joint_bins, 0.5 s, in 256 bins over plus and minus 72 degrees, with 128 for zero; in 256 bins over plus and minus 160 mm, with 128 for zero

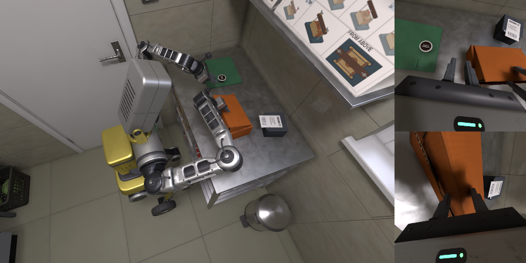R joints 113 13 -93 105 -105 90 5, 460 14 128, 60 -3 -80, 80 -3 60, 47. L joints 114 61 -90 120 -103 72 51, 491 203 177, 70 -16 -70, -22 -98 0, 20. Torso joints 277. Base. Camera 129 -431 933, 18 43 -88, 93 -38 0

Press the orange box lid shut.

126 128 131 126 136 129 125 167 128 128 128 128 128 128 128 47 128 128 128 128
